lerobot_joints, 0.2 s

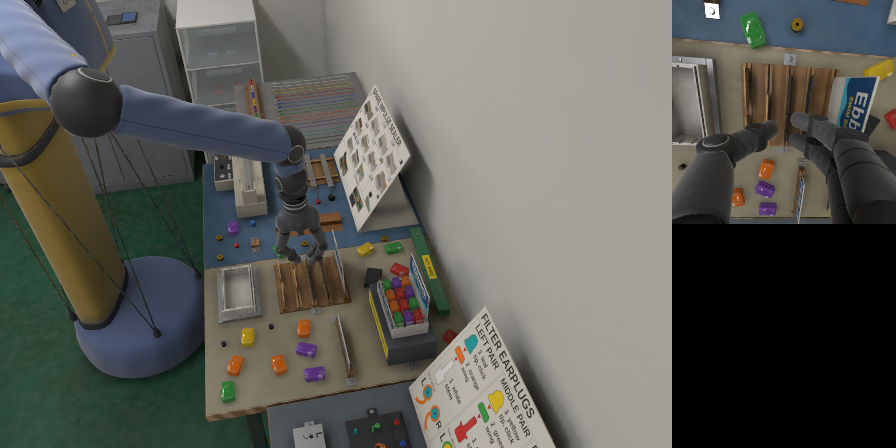R joints 88 54 -119 88 -57 -1 114, 767 -494 113, 4 1 -100, 98 19 4, 15, tips 0 -20 177, 15 18 178, -15 18 178. Torso joints 921. Base. Camera 889 -1562 1188, -2 74 -67, 100 0 -3
{"j1.pos": 88.0, "j2.pos": 53.9, "j3.pos": -119.3, "j4.pos": 88.0, "j5.pos": -56.8, "j6.pos": -1.4, "j7.pos": 113.7, "grip.pos": 10, "thumb_x.pos": 0.0, "thumb_y.pos": -19.5, "thumb_z.pos": 176.5, "index_x.pos": 15.2, "index_y.pos": 17.9, "index_z.pos": 178.2, "middle_x.pos": -15.2, "middle_y.pos": 17.9, "middle_z.pos": 178.2, "t1.pos": 920.9, "forward.pos": 0.0, "left.pos": 0.0, "turn_left.pos": 0.0}

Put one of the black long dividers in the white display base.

{"j1.pos": 84.8, "j2.pos": 53.3, "j3.pos": -118.8, "j4.pos": 86.2, "j5.pos": -53.0, "j6.pos": -3.1, "j7.pos": 112.5, "grip.pos": 10, "thumb_x.pos": 0.0, "thumb_y.pos": -19.7, "thumb_z.pos": 176.2, "index_x.pos": 15.2, "index_y.pos": 17.7, "index_z.pos": 177.8, "middle_x.pos": -15.2, "middle_y.pos": 17.7, "middle_z.pos": 177.8, "t1.pos": 920.9, "forward.pos": -0.1, "left.pos": 0.2, "turn_left.pos": 0.0}
